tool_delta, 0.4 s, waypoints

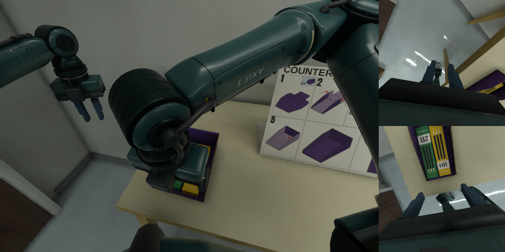R -24 286 175, 6 97 24, 96 1 -29, 90. L -296 288 390, 0 100 0, 97 0 23, 30. Base. Camera 1288, 0 64 77, 100 0 0

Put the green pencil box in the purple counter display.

done
